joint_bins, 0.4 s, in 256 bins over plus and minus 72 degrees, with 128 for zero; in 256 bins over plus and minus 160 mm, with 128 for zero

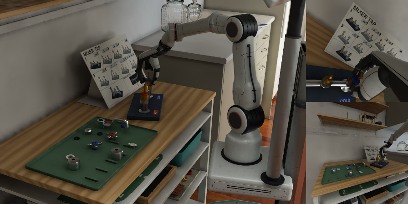R joints 42 5 105 9 44 -46, 540 -341 112, -1 -1 -100, 94 -34 -1, 37, tips 21 37 177, 34 96 178, 9 95 178, -14 57 93, -30 56 84. Torso joints 296. Base. Camera 106 1601 857, 19 -90 -40, -98 -21 1

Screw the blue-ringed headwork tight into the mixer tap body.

136 141 112 142 163 57 70 128 128 128 128 128 128 128 128 128 128 128 128 128 128 128 128 128 128 128
